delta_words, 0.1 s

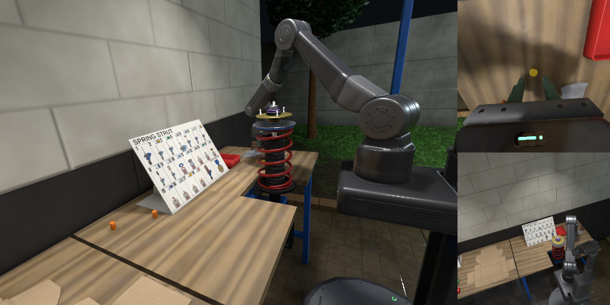R 162 347 1109, 0 100 0, -89 0 47, 38. Base. Camera 418, -2 30 95, 100 8 0

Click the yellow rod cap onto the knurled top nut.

R right 1 down 11 B500500500
